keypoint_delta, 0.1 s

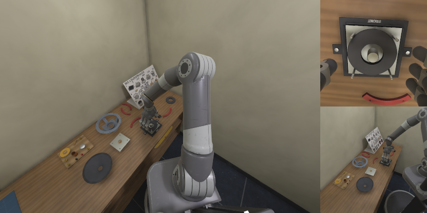R -81 776 508, -2 100 -1, -61 -2 -79, 119, tips 0 -72 176, 30 70 178, 0 70 178, -30 70 178. Base. Camera 864, 0 75 66, 100 0 0

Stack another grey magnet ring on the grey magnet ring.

R500496500497500497503501504t500500500i500501500m500500500r500501500 B500500500
